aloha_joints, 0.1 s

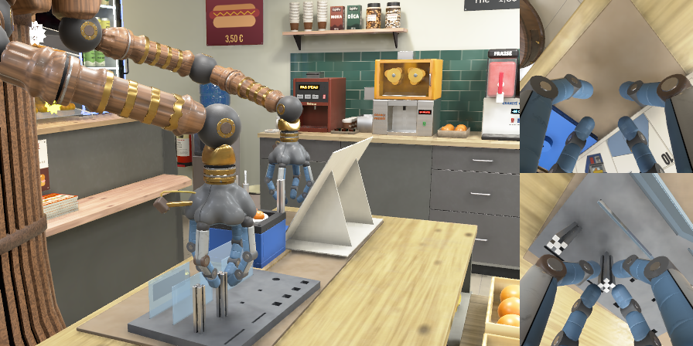R joints 64 81 -109 93 80 -72 -37, 667 -450 109, 0 0 -100, 35 94 0, 29, tips 0 -24 179, 24 0 179, 0 24 179, -24 -1 179. L joints 51 77 -106 86 77 -74 -66, 721 330 87, 0 0 -100, 27 96 0, 54, tips 0 36 179, 37 0 179, 0 -37 179, -36 0 179. Torso joints 512. Base. Camera 890 -1460 493, -14 97 -18, 99 14 -1
[0.884, 1.339, -1.844, 1.507, 1.350, -1.287, -1.158, 0.27, 0.000, 0.036, 0.179, 0.037, 0.000, 0.179, 0.000, -0.037, 0.179, -0.036, 0.000, 0.179, 1.118, 1.422, -1.900, 1.622, 1.389, -1.251, -0.650, 0.15, 0.000, -0.024, 0.179, 0.024, 0.000, 0.179, 0.000, 0.024, 0.179, -0.024, -0.001, 0.179, 0.512, 0.000, 0.000, 0.000]

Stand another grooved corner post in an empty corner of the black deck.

[0.884, 1.339, -1.844, 1.507, 1.350, -1.287, -1.158, 0.28, 0.000, 0.037, 0.179, 0.037, 0.000, 0.178, 0.000, -0.036, 0.178, -0.036, 0.000, 0.178, 1.119, 1.422, -1.900, 1.622, 1.389, -1.251, -0.650, 0.05, 0.000, -0.015, 0.179, 0.015, 0.000, 0.179, 0.000, 0.016, 0.179, -0.015, 0.000, 0.179, 0.512, 0.000, 0.000, 0.000]
